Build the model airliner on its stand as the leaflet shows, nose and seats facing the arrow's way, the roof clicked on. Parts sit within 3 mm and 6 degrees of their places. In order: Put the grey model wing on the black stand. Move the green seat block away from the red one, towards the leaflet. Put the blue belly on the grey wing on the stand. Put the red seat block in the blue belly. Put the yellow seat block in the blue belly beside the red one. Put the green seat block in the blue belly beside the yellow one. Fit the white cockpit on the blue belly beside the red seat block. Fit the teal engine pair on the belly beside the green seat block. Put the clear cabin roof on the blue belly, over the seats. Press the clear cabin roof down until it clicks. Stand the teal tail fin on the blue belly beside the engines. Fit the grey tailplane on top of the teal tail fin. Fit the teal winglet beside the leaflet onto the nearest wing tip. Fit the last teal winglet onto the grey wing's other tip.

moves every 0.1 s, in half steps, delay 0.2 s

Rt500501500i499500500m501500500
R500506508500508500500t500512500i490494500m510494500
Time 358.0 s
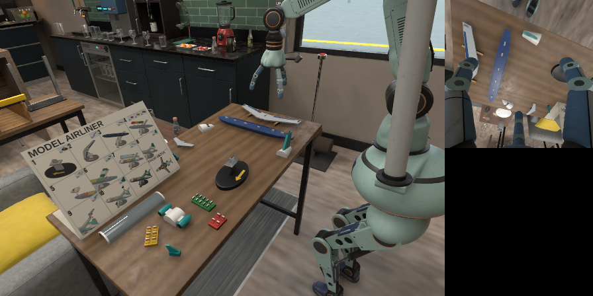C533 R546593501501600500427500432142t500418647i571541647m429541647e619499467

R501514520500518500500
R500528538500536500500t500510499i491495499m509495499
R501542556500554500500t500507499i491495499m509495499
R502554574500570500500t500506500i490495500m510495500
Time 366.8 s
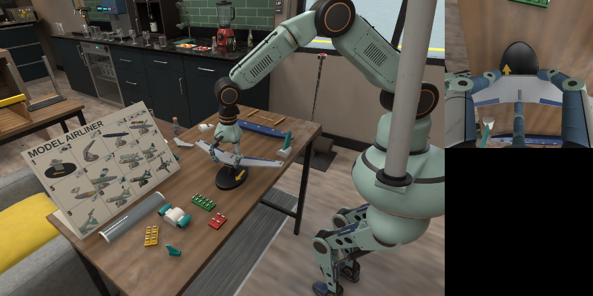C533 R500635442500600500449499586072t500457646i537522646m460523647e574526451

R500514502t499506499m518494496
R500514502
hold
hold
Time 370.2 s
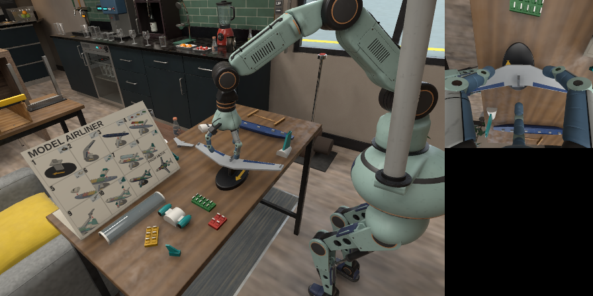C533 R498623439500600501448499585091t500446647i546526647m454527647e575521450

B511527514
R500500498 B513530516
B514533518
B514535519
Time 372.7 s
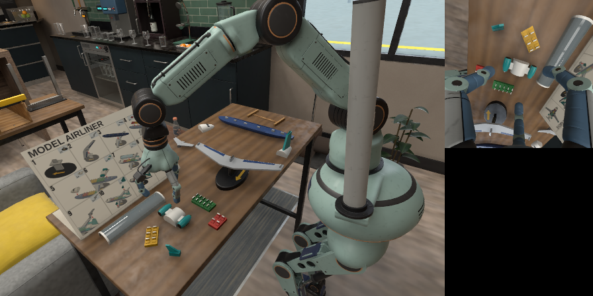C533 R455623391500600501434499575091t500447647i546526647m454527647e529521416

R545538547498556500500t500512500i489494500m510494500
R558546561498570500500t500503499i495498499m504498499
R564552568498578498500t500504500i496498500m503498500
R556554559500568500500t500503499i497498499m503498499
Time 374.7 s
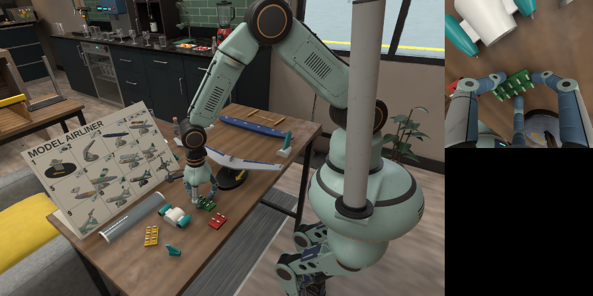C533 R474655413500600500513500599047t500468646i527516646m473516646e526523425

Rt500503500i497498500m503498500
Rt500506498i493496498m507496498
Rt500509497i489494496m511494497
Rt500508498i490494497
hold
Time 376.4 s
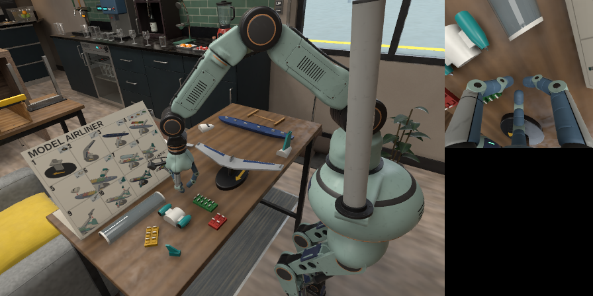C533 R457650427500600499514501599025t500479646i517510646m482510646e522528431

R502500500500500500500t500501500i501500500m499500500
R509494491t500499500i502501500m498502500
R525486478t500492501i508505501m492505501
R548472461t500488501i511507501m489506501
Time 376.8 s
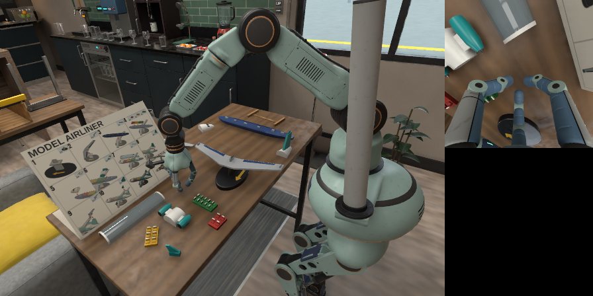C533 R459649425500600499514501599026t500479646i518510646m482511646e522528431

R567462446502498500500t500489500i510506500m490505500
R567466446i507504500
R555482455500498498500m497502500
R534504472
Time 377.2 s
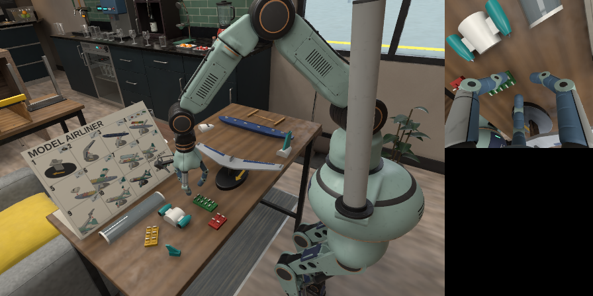C533 R471642416499600500513500599049t500467647i528516647m472516646e531518427

R517524487
R506524496
hold
hold
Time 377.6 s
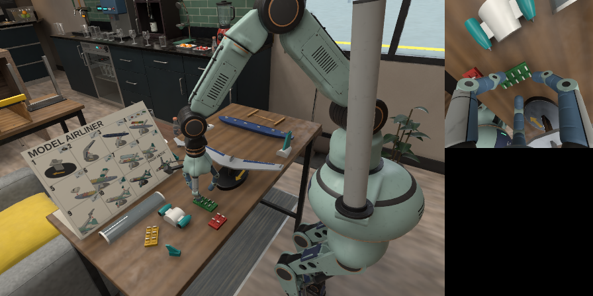C533 R476645412500600500512500599051t500466646i529517647m471517646e532518425

hold
hold
R498514502
R498528504
R500534502
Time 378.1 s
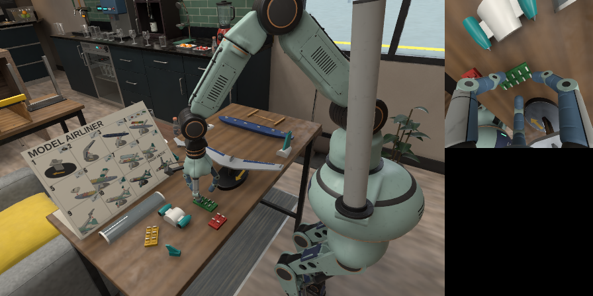C533 R476647412501600500512500599051t500466646i529517647m471517646e531518425

R500536502i499499500m501500500
R500530500t500504499i495497499m505497499
R500522500t500500501i499500500m501500500
R500512500t500503500i496498499m504497499
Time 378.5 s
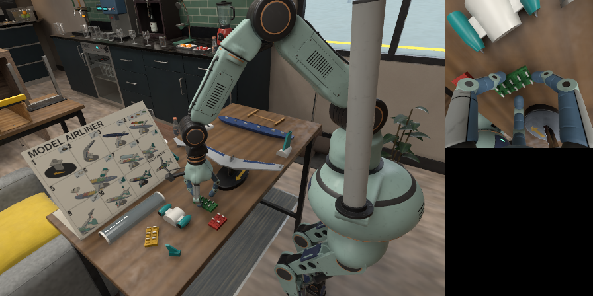C533 R476653413501600500512500599051t500466646i529517647m471517646e527522425

Rt500500501i501500500m499500500
Rt500511500i491494501m509495501
Rt500503500i498499500m502499500
Rt500506498i493496498m507496498
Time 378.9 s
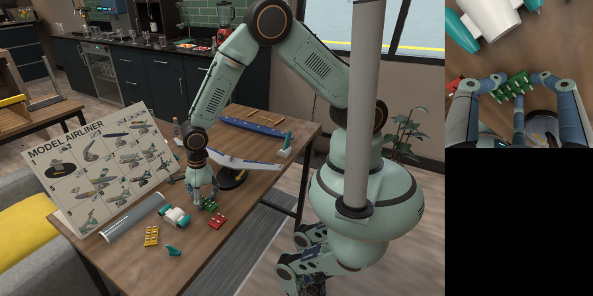C533 R475655413500600500512500599043t500470647i525515646m475515646e526523425

Rt500508496i489494495m511494495
Ri490495496
Rm510495496
hold
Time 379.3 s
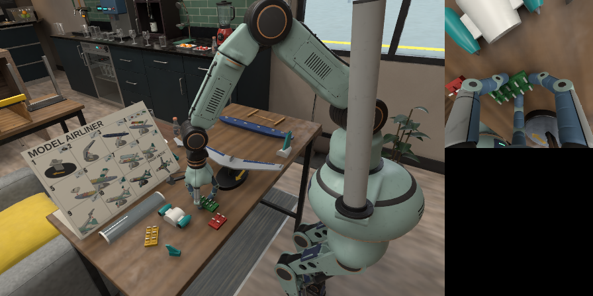C533 R476655413500600500512500599038t500472646i523513646m477514646e526523425

hold
R498484504
R493466510
R472468532
R451484555t500507498m508494497
R432494574
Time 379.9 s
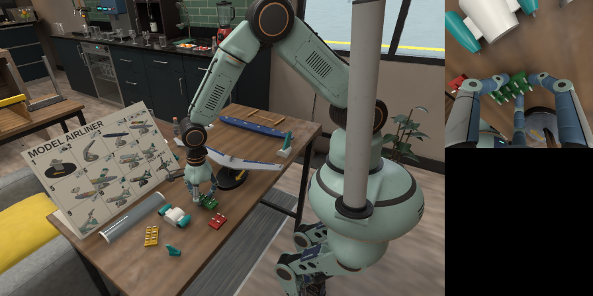C533 R474651415500600500512500599038t500472646i523514646m477514646e528521427

R421500587
R429502580
R442504566
R464514540500500502500
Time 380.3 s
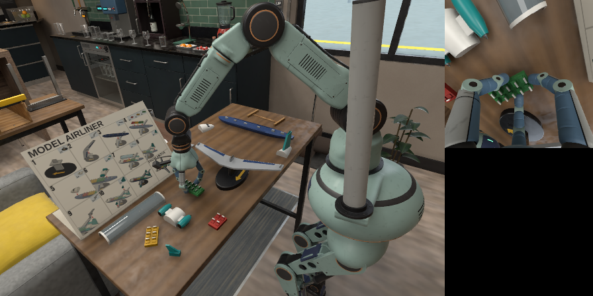C533 R457650433501600499512500599038t500472646i522514646m477514646e521529434

R483524517
R494522504
R498514500
R500508500
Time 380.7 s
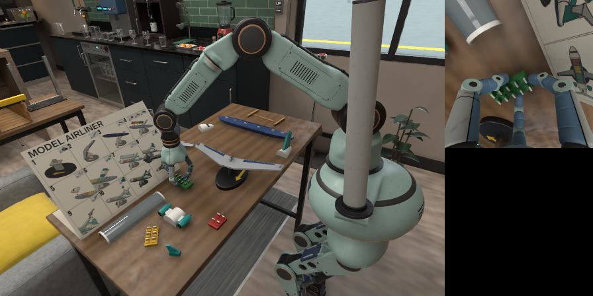C533 R452653438501600499512501599038t500472646i522514646m477514646e518535437

R502504500
R502502500
hold
hold
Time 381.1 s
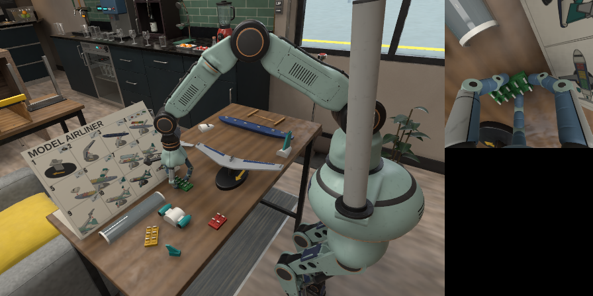C533 R452655438500600499512501599038t500472646i522513646m477514646e517535437

hold
Ri492494497m508493497
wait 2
Rt500504499i496497499m505497499
Rt500501500i500501500m500501500
Rt500498500i502501500m498501500
Rt500497500i503502500m497502500
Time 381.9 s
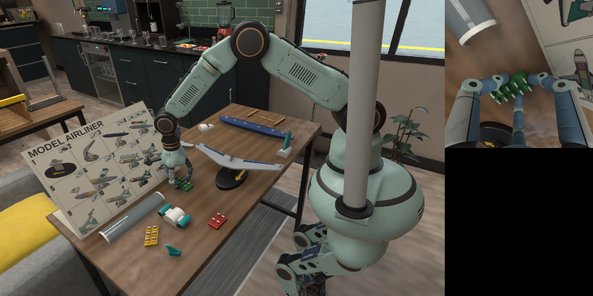C533 R452655438500600499512501599039t500471647i523513646m476514646e517535437

hold
Ri502501500
Ri502501500
Rt500499500i502501500
Rm499501500
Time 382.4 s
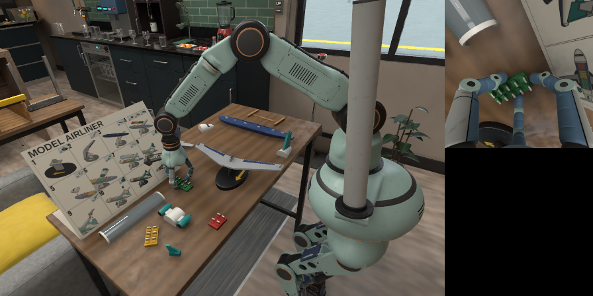C533 R452655438500600499512501599048t500468647i527516646m473516646e517535437

hold
Ri501500500
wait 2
R500480500
R500454500
R502428502
R506412508t500494500i505503500m495503500
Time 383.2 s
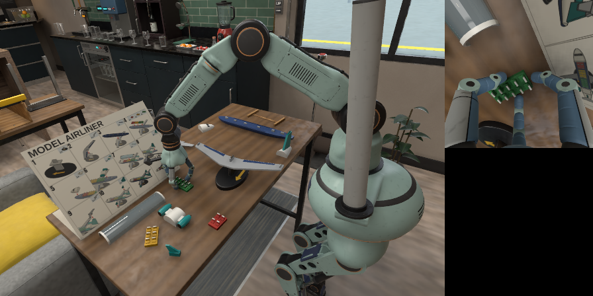C533 R452650438500600499512500599049t500468647i528516646m472516646e519532437

R517410523500504500500t500482500i516509500m484509500
R530418540500506500500t500483500
R552440563500510498500
R569466584500512498500i505503500
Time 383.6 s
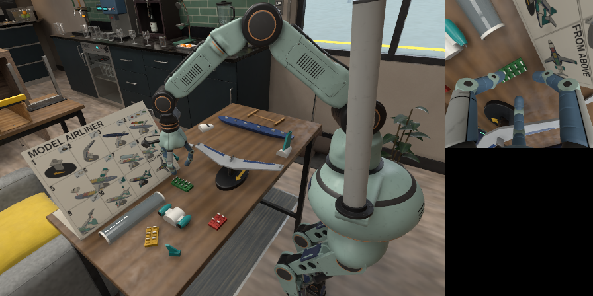C533 R456631443499600500514501599076t500453647i539523647m461523647e529521438

R576488596500514500500
R578504597502516500500t500499500
R578510597502514498500
R580512599500514498500
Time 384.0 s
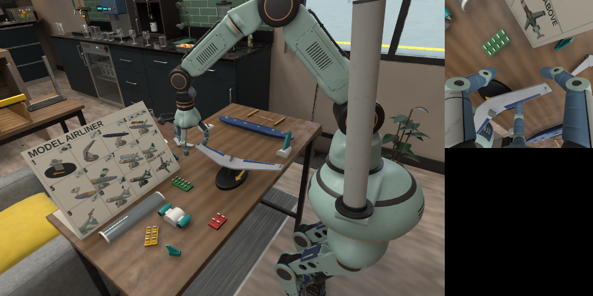C533 R469627461499600499523501597085t500450647i544525646m457525646e540514446

R580512599500514498500
R580512599502514498500
R580510597502516500500
R580510599502516500500
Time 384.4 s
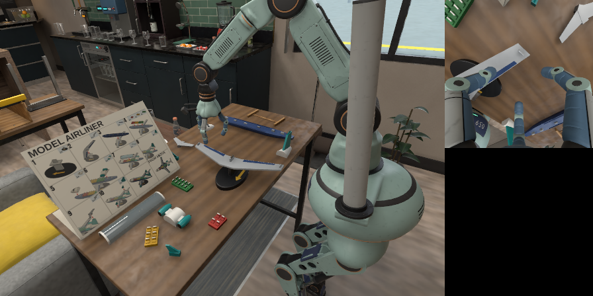C533 R487629483500600499534501594085t500449647i544525647m456525646e547511454

R580512599502514498500
R578512599502514498500
R578510597502514498500
R580512597502514500500
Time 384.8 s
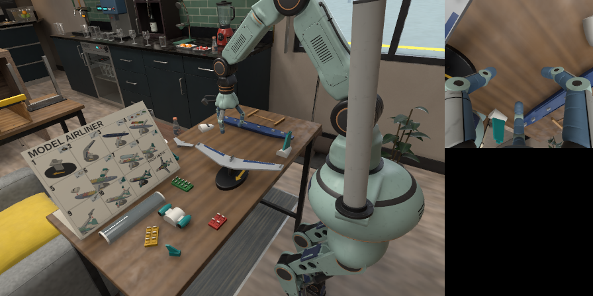C533 R504632505500600499544501590085t500449647i544525647m456525646e553512463

R578512597502514500500
R576512596502514498500
R567518582502512498500
R552524563502510500500
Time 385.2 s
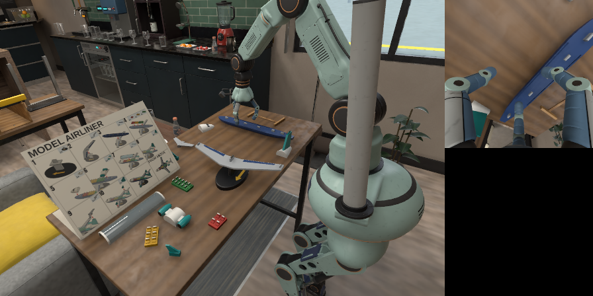C533 R521634527500600500554501584085t500449647i544525647m456525646e558515473

R528530536
R511534513502502498500
R502522504
hold
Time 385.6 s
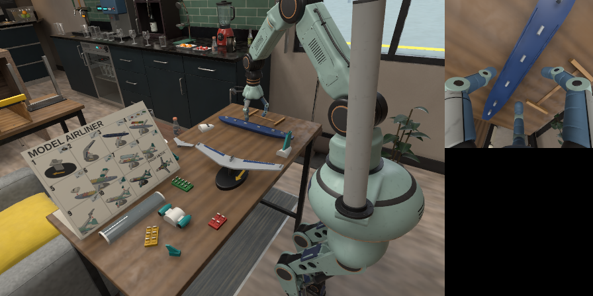C533 R531641538500600500559500581085t500449647i544525647m456525646e559520481

hold
hold
hold
R500514496
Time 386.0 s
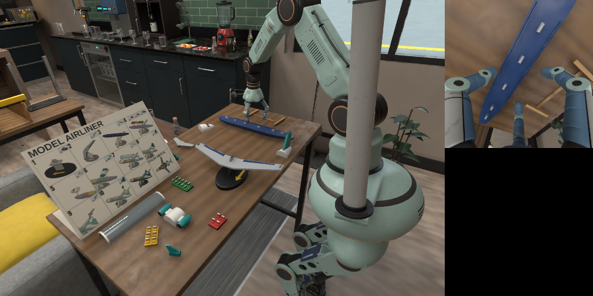C533 R531642538501600500559499581085t500449647i544525647m456525646e559520481

R500528494
R500536496
R500538498t500501500i499499500m501499500
R500532500t500505500i494496500m506496500
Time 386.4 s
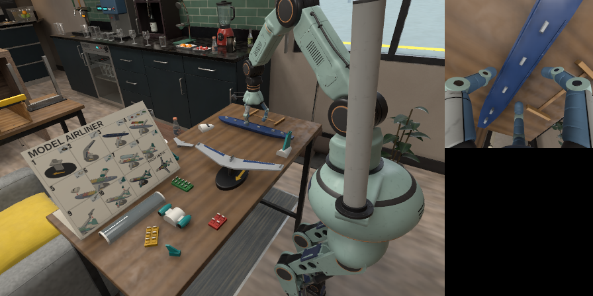C533 R531647538501600500559499581085t500449647i544525647m456525646e557522483

R500522498t500501500i499500500m501500500
R500510500t500506499i492496499m508496499
Rt500499500i501501500m499501500
Rt500499500
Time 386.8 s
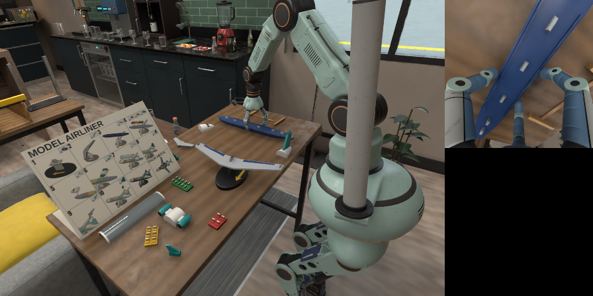C533 R531652538501600501559499581078t500452647i540524646m460523646e556525485

Rt500500501i496497500m504497500
Rt500501500i491494500m509495500
Rt500505499i494496499m506496499
Rt500512498i489494498m511494498
Rt500517497i486491496m514491496
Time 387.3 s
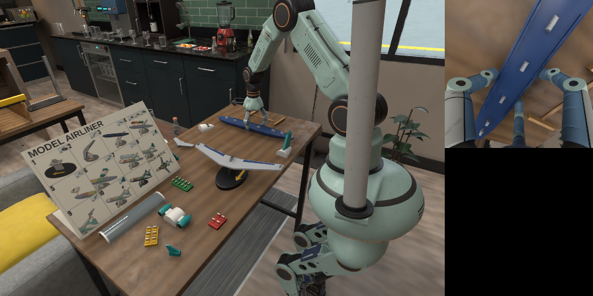C533 R531652538501600501559499581070t500452647i535521647m465521646e556525485

hold
Rt500518497i487490496m513489496
Rm511490496
hold
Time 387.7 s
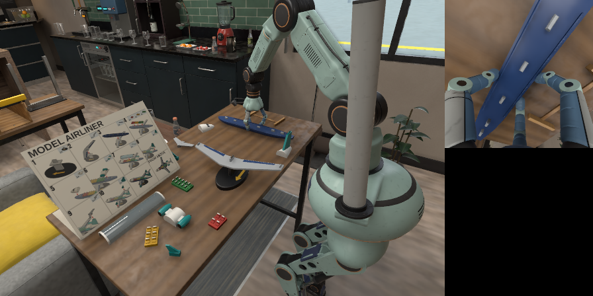C533 R531652538501600501559499581060t500455646i528520645m472520645e556525485

R500496500
R500480498
R500460494498498502500
R493440482498490502500
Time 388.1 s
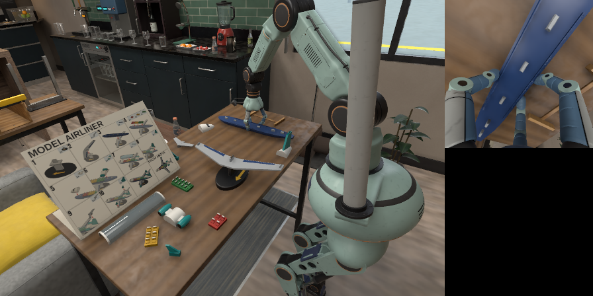C533 R531652538501600501559499581057t500456647i526520645m475520645e557524484

R486428465500480500500
R476438435500466500500
R468458410498454500500
R464472400498448500500
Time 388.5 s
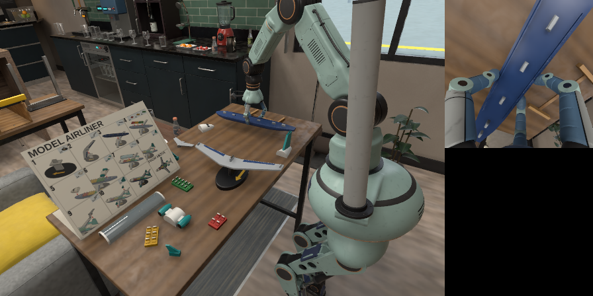C533 R529638532500600500550500587057t500456647i526520645m475520645e559515474

R462478396498444500500
R462480394498444500500
R460480396498444500500
R462482398496444500500
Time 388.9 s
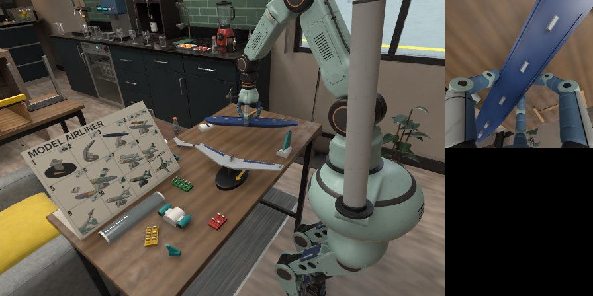C533 R520632506500600500506500600056t500456647i526520645m475520645e560507460

R462482394496444498500
R461480392496444498500
R460480394498444500500
R460480396498444500500
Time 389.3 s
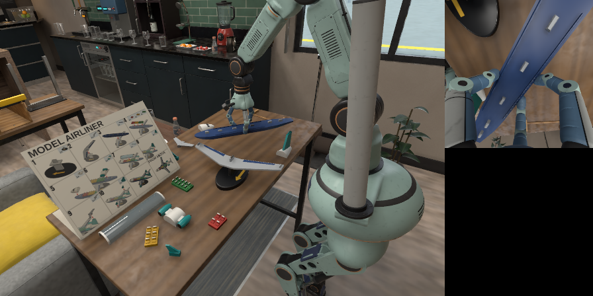C533 R513628486501600499469502595056t500456647i525520645m475520645e561503449

R462482396496444500500
R462482398496446500500
R462482402496448498500
R469492420498458498500
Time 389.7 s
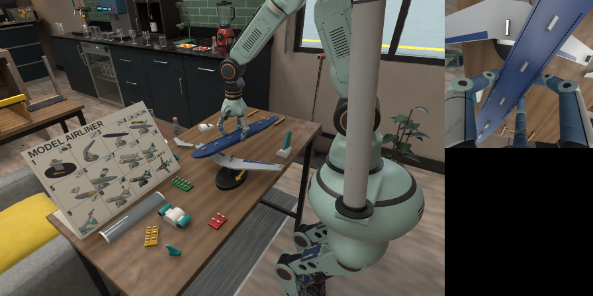C533 R505624463502600498432503574056t500456647i525520645m475520645e562501442

R478504441498470500500
R488518469498482500500
R493526486
R498518496498498500500
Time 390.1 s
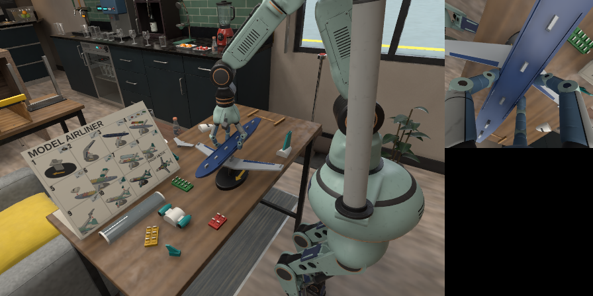C533 R499624447503600499414504551056t500456647i525520645m475520645e559501439

hold
hold
hold
hold
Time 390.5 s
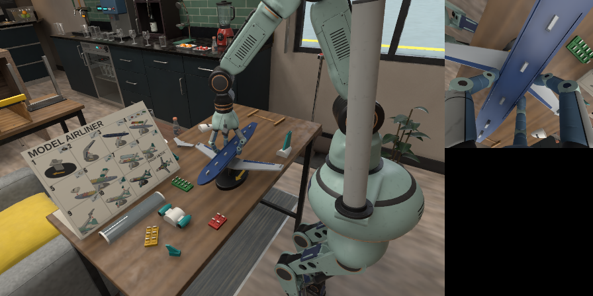C533 R499627446503600498413504549056t500456647i525520645m475520645e557502439

hold
hold
R502494506498500498500
R503490510496500496500
R503490512494500496500
